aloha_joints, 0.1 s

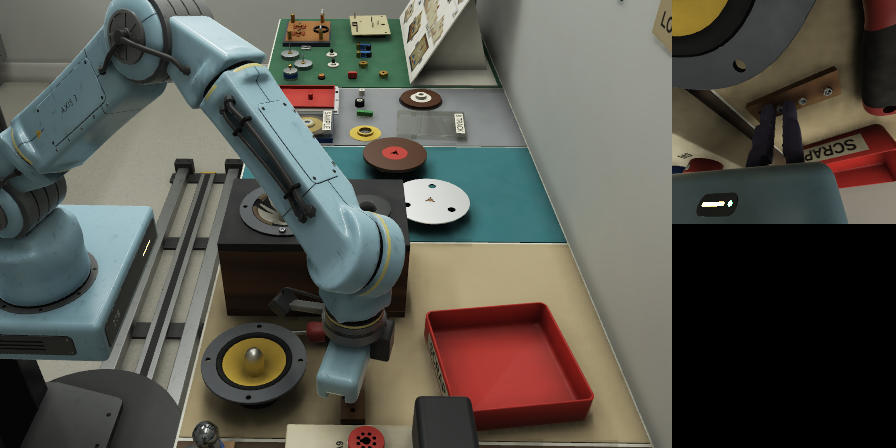R joints 15 43 -24 84 1 66 -48, 568 -286 26, 0 -1 -100, 23 97 -1, 10. Torso joints 381. Base. Camera 570 -805 641, -3 80 -60, 100 4 -1
[0.262, 0.750, -0.413, 1.473, 0.016, 1.153, -0.846, 0.14, 0.381, 0.000, 0.000, 0.000]

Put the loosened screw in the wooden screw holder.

[0.262, 0.750, -0.413, 1.473, 0.016, 1.153, -0.846, 0.21, 0.381, 0.000, 0.000, 0.000]
